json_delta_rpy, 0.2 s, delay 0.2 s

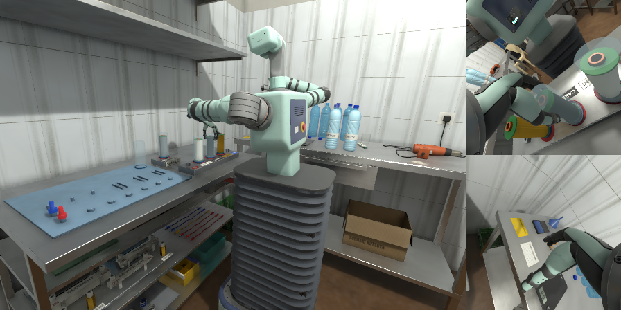R 269 -506 313, 0 0 -100, 50 -87 1, 81, tips 13 -10 103, 18 89 104, 3 90 105. L 447 -89 149, 0 -1 -100, 99 14 0, 50, tips 13 -8 105, 21 -71 105, 5 -71 105. Base. Camera -303 924 393, 49 -83 -26, -86 -52 3

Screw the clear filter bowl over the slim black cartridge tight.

{"left": {"position": {"x": -0.3, "y": 0.4, "z": 0.0}, "grip": 0.67, "thumb": {"thumb_x": -0.6, "thumb_y": 9.7, "thumb_z": 0.6}, "index": {"index_x": 0.4, "index_y": -6.9, "index_z": 0.1}, "middle": {"middle_x": -0.3, "middle_y": -6.4, "middle_z": 0.6}}}
